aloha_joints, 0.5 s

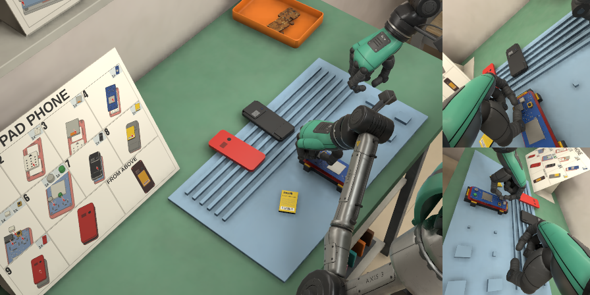R joints 108 71 -121 121 99 -37 -23, 405 -167 89, 0 1 -100, 43 90 1, 6, tips 17 32 106, 18 62 108, 6 43 74, -10 40 66, -21 39 59. L joints 31 26 -57 124 5 -97 63, 397 25 42, 0 -1 -100, -100 -3 0, 2, tips 18 -34 106, 19 -57 108, 6 -44 66, -10 -41 59, -21 -41 54. Torso joints 299. Base. Camera -29 835 1180, 41 -48 -78, -77 -64 -1
[0.542, 0.456, -0.998, 2.160, 0.087, -1.688, 1.097, 0.02, 0.018, -0.034, 0.106, 0.019, -0.057, 0.108, 0.006, -0.044, 0.066, -0.010, -0.041, 0.059, -0.021, -0.041, 0.054, 1.880, 1.238, -2.104, 2.118, 1.733, -0.650, -0.409, 0.06, 0.017, 0.032, 0.106, 0.018, 0.062, 0.108, 0.006, 0.043, 0.074, -0.010, 0.040, 0.066, -0.021, 0.039, 0.059, 0.299, 0.000, 0.000, 0.000]

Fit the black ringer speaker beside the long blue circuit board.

[0.524, 0.453, -1.018, 2.138, 0.046, -1.675, 1.122, 0.00, 0.018, -0.037, 0.105, 0.019, -0.053, 0.106, 0.006, -0.044, 0.065, -0.010, -0.042, 0.058, -0.021, -0.041, 0.053, 1.880, 1.238, -2.104, 2.118, 1.732, -0.650, -0.409, 0.06, 0.017, 0.032, 0.106, 0.018, 0.063, 0.108, 0.006, 0.043, 0.074, -0.010, 0.040, 0.066, -0.021, 0.039, 0.059, 0.299, 0.000, 0.000, 0.000]
